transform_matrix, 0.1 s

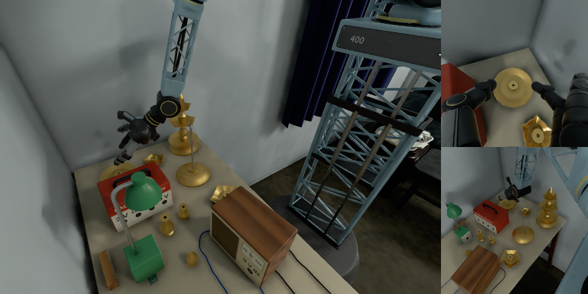R 745 -521 889, 64 -33 -70, -46 -89 0, 72, tips 0 -49 176, 30 119 162, 0 46 178, -30 125 157. Camera 862 206 1415, -51 -61 -61, -78 62 4
matrix: 0.624 -0.455 0.635 0.745 -0.316 -0.890 -0.328 -0.521 0.715 0.003 -0.699 0.889; gripper: 0.072; thumb: 0.000 -0.049 0.176; index: 0.030 0.119 0.162; middle: 0.000 0.046 0.178; ring: -0.030 0.125 0.157

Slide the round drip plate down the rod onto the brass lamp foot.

matrix: 0.637 -0.384 0.669 0.750 -0.249 -0.923 -0.293 -0.527 0.730 0.020 -0.683 0.860; index: 0.030 0.124 0.157; middle: 0.000 0.047 0.178
